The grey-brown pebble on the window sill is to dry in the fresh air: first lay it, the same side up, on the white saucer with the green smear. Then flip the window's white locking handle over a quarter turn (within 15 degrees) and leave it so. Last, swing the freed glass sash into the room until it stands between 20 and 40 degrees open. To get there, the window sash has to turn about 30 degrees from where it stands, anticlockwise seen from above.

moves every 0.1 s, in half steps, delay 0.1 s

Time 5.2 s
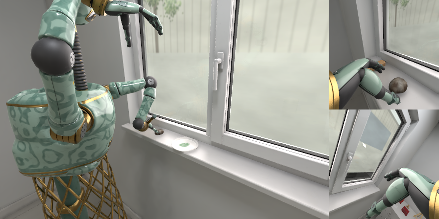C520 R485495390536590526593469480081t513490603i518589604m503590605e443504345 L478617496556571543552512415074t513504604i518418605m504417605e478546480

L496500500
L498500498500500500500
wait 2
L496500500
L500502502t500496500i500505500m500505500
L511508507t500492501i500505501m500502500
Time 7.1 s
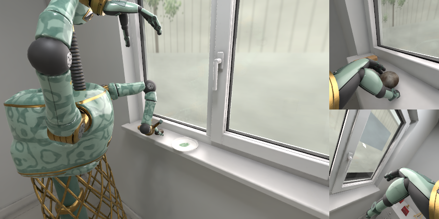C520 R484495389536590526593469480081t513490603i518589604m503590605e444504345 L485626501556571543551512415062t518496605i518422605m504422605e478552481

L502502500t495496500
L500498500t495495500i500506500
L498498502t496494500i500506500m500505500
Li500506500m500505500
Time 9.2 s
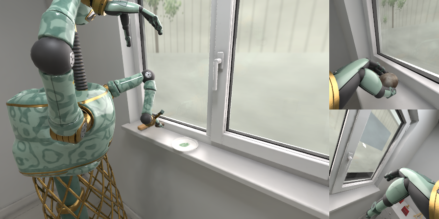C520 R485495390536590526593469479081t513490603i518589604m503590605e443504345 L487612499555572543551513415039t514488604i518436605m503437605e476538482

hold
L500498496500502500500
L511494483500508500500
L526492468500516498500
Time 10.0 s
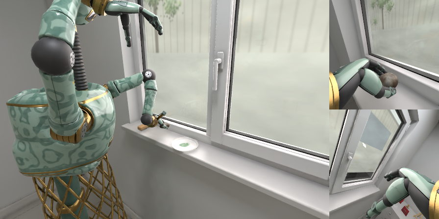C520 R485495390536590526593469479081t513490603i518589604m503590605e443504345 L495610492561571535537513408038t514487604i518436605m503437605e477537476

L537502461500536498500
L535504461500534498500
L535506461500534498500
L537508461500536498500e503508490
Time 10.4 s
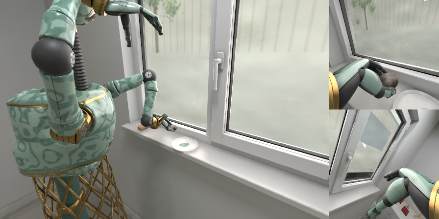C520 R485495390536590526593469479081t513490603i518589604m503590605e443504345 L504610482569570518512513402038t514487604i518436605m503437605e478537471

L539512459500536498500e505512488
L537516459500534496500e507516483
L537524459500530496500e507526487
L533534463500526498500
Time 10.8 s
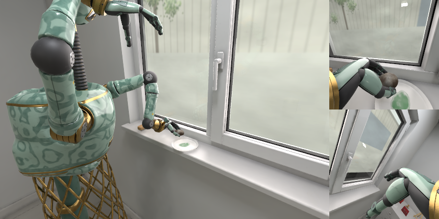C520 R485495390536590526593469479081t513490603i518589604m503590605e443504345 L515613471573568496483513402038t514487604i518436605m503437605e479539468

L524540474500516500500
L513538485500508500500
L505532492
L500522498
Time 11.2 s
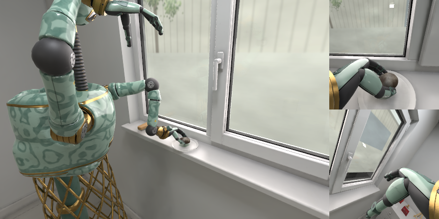C520 R485495390536590526593469479081t513490603i518589604m503590605e443504345 L521621465572568487471514405038t514487604i518436605m503437605e481547464

L496510500
hold
hold
hold
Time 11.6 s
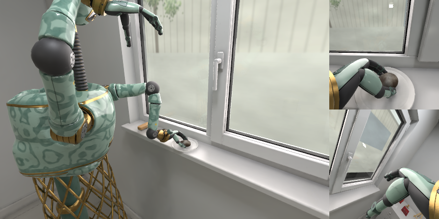C520 R485495390536590526593469479081t513490603i518589604m503590605e443504345 L521625464572568487470514406038t514487604i518436605m503437605e481549463

hold
hold
L496500502
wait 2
R498502502502498500500t500501500i500499500m500499500 Lt502485498
R504512498506490498500t500509501i500491501m500491500 Lt501493499i500505499m500502499
R512526493514482493500t500512501i500486501m500488500 L498500502t499500500i500499500m500499500
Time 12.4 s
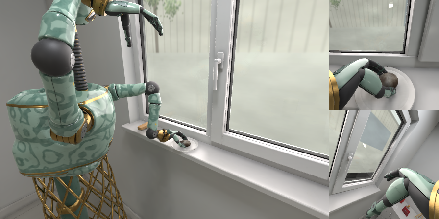C520 R485496390536589528593469481081t513491604i518587605m503589605e443504345 L521625464572568487470514406038t514488604i518436605m504437605e481549464

R519542489521470490500t500514501i500487501m500488500 Lt500501500i500498500m500498500
R527552488527462488500t500512500i500489500m500488500 Lt500502500i500497500m500497500
R532554496531458486500t500512500i500489500m500488500 Lt500504500i500497500m500496500
R535552505531454486500t500511500i500490500m500488500 Lt499509500i500492500m500491500
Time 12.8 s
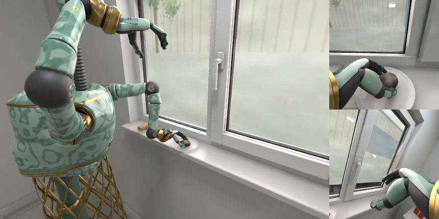C520 R491505389533579551593463497052t513507605i518571606m503573605e447517330 L521625464572568487470513406043t514490604i518433605m503434605e481549464

R535550517531452486500t500506500i500498500m500498500 Lt499511500i500491500m500490500
R538546529531454486500t501519497i500489498m500494499 L494498504t498511499
R543544539533456485500t500501500i500497500m500499500 L488484507
R546544545539460485500t501514497i500488498m500492499 L481468507t497505499e497472510
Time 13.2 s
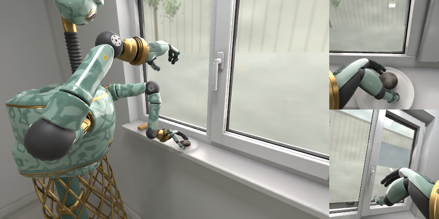C520 R499516393517561577585452520028t513522604i518560605m503564605e449535320 L521624464572568487470513406064t514501604i518425605m503424605e481549464

R552546552545468485500t500494500i500503500m500499500 L465450513500498500500t499498500i500499500e493458515
R559546562547480484500t500494500 L449442520500492500500t500496501e489450515
R561546568548502494500i500506501 L432452527500482498500t501495501e491466511
R557544570544520505500t500496501e553490540 L418468534500474498500e497486508
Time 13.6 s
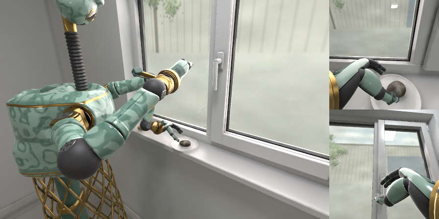C520 R512525406504530595576437517030t513519604i518561605m503562605e458546321 L512613467573568490474513404064t512500604i518424605m503424605e480540467

R545536565533530514500e546448547 L419484536500474500500e501504508
R542534555520540525500e542436557 L426498532500476500500e506514498
R542532549511542533500 L442506526502482500500e507514483
R544532545503542540500 L459506519502488500500e505512486
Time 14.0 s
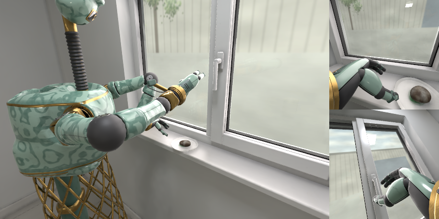C520 R523532418522510597582445487034t513516604i518562605m503562605e468539331 L498610474574568502490513401062t513498605i518424605m503424605e479540468

R545534543497540542500 L477504510
R547534545494536547500 L490504505
R547532545490530549500 L496502502
R546530545488524547500
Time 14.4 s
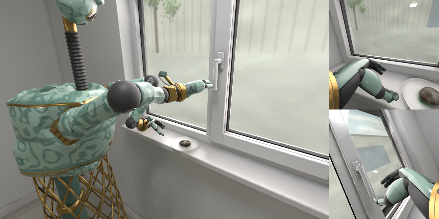C520 R534540427544522587588473462034t513516604i518562605m503562605e474526349 L492611476573568506495514401062t513498605i518424605m503424605e480542466

R537524537491518541500
R528516530492514533500
R515506517496508520500
R502500504
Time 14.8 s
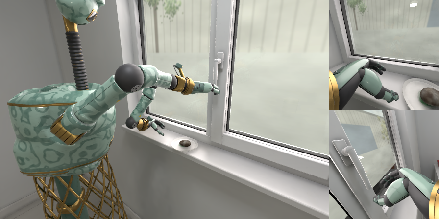C520 R544548436545545577586499450034t513516604i518562605m503562605e474519367 L492611477573568506495514401062t513498605i518424605m503424605e480542466

hold
hold
hold
hold
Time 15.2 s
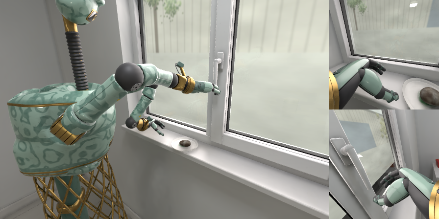C520 R545548435545546577586500449034t513516604i518562605m503562605e474519368 L492611476573568506495514401062t513498605i518424605m503424605e480542466

hold
R494500498 L496500498
hold
R494498496
hold
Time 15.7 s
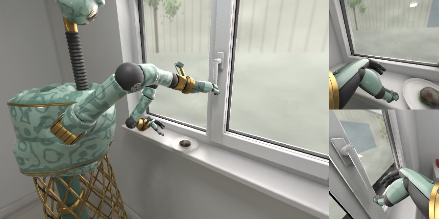C520 R544548436545546577586500449034t513516604i518562605m503562605e474519368 L492611477573568506495514401062t513498605i518424605m503424605e480542465

hold
R509502513
R522504530
R529506540
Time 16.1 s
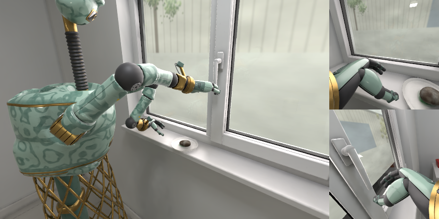C520 R545548437545546577586500449034t513516604i518562605m503562605e474519370 L492611476573568506495514401062t513498605i518424605m503424605e480542465

R529506540
R523506532
R516504523
R510502505498500496500
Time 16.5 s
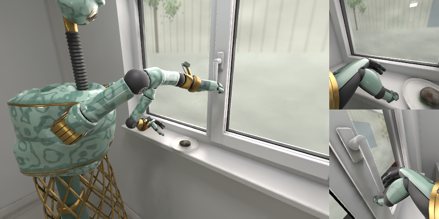C520 R552549446545546577586500449034t513516604i518562605m503562605e477525380 L492611477573568506495514401062t513498605i518424605m503424605e480542465

R509500487495500492500
R511498481495502488500
R511498481493502486500
R511498483489502485500
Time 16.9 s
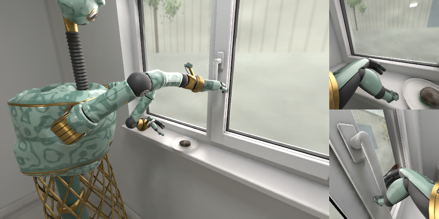C520 R556549445548546575586494449034t513516604i518562605m503562605e478527383 L492611476573568506495514401062t513498605i518424605m503424605e480542465

R513496481487502483500t499502500
R518494475487502481500
R524494468486502477500t499508499
R529492464484504475500t499512499
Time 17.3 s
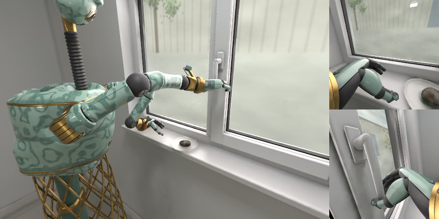C520 R558548444554546571584478450042t513508605i518562605m503562605e478528383 L491611477574567506496514401062t513498605i518424605m503424605e480542465

R535490457484504475500t498517499
R538486451482502475500t496523499
R546484444482502475500t496528499
R546480442482504475500t496531498
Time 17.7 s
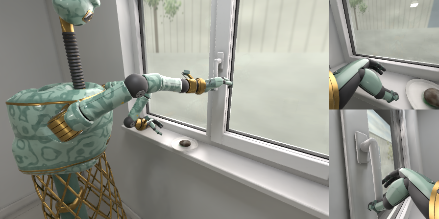C520 R560546442562545564578457455050t516500604i518562605m503562605e479530382 L490611478574567506496513401062t513498605i518424605m503424605e480542465

R538476447480504475500t496534497
R531472454480502475500t496537496 L505500492500498500500
R523468460478500474500t496539494
R520464466478500474500t496539493
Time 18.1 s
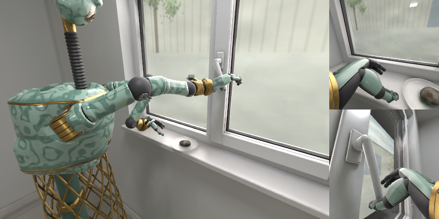C520 R567542435570542557568437462046t515504605i518562605m503562605e480532381 L492611476573568506496513401062t513498605i518424605m503424605e480542464

R518462469478502476500t496538492 L498500498
R514460469476502476500t498537491
R512458469474504476500 L500500494
R508454471474504478500 L498500494
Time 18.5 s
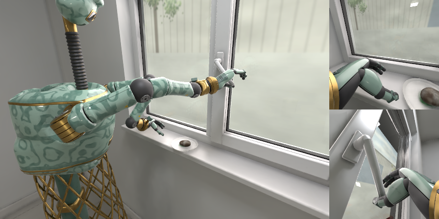C520 R571537432577539550556421475036t512514605i518562605m503562605e480533381 L492611477573568506496513401062t513498605i518424605m503424605e480542464

R504450474472504478500
R498450476472506478500
R494448478472506476500
R491446481472504476500
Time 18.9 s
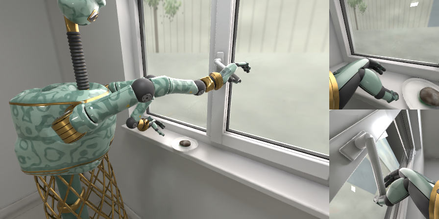C520 R574532430584537540543410492033t512517604i518562605m503562605e480532382 L493611477573568506496513401062t513498605i518424605m503424605e480542464

R485446483472504478500
R481446485474506476500t500528492
R477446488474506476500
R473448490474506478500
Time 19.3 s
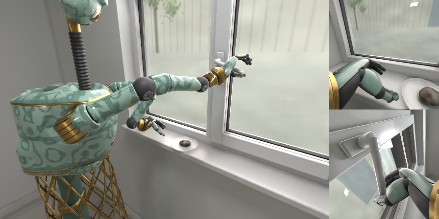C520 R575526428589532532531405508033t512517604i518562605m503562605e479531384 L493611476573568506496513401062t513498605i518424605m503424605e480542465

R469450492477506482500
R467458494483504485500
R465468495489504489500
R465476495494502494500t500527493
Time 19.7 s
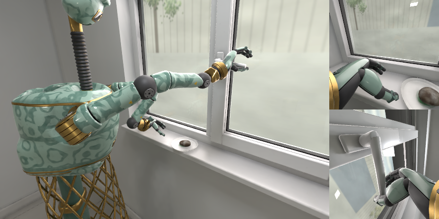C520 R576519428595523523517405525033t512517604i518562605m503562605e478529385 L493611476573568506496513401062t513498605i518424605m503424605e480543465

hold
hold
hold
R467488494t499514497i500495500m500496500
R466492497502500502500t500504499
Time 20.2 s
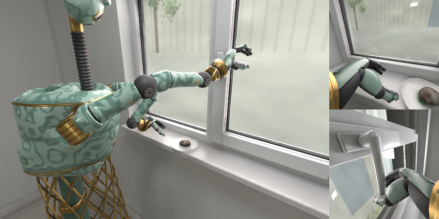C520 R576518428595521521515405527033t512516605i518562605m503562605e478529385 L493611476573568506496513401062t513498605i518424605m503424605e480543465

R466496499504500506500t500501500i500494500m500496500
R470504500505500508500t500501500i500494500m500496500
R480512500505498508500t500502500i500494500m500496500
R488518499507498508500t500502500i500494500m500496501
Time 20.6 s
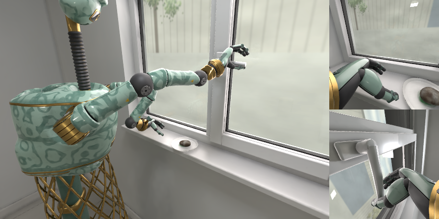C520 R573517428595521522516404524035t513509605i518555606m503558605e477528385 L492611476574568506496513401062t513498605i518424605m503424605e480543465

R494522498i500494500m500496501
R500520498504500506500i500494500m500495500
R500516498504498506500i500494500m500494500
R496512498504498506500i500494500m500494500
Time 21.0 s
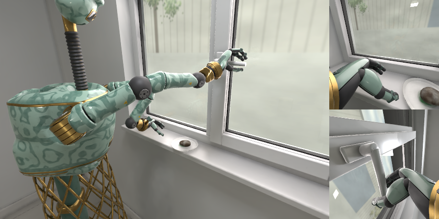C520 R572520429594524524519404520026t513511605i518547606m504551606e478531386 L492611476573568506496513401062t513498605i518424605m503424605e480542465

R492506497504500504500m500494500
R488502499504500502500i500497499m500494499
Rt500510499i499495498m500497498
R488502495t501524496i499488495m500494497
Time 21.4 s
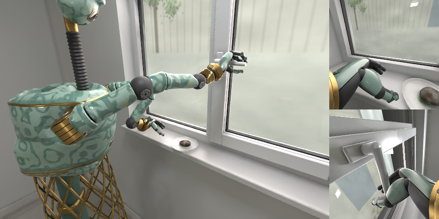C520 R572521430593526525522404518019t513511605i518542605m504544605e478531386 L492611476573568506496513401062t513498605i518424605m503424605e480542465

R487502489500498500500t500510500i500501501m500498501
R485502483500496500500t500505500m500499501
R478502474500494500500t499501501
R473500466500494500500t500504500e499480460
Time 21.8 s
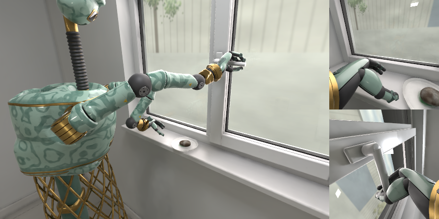C520 R571521429593526527521404518005t513525604i518543606m503542605e478528384 L492611477573568506496513401062t513498605i518424605m503424605e480542465

R469498458502492500500t500505501
R466498448502488500500t500505500
R464498443500486500500t500505500
R463498437500486500500t500508498i499493498m500497499
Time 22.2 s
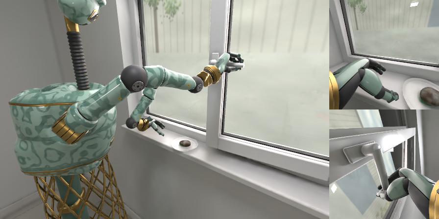C520 R566521421590526534520404519001t513530605i518544606m503542606e476521373 L492611476573568506496513401062t513498605i518424605m503424605e480542465

R465498434500486500500t502523490i498483492m501491495
R465498432500484500500t505535479i497474485m501486492
R467498430500484500500t506538475i497474483m501486491
R469498432500484498500t506535477m500488492
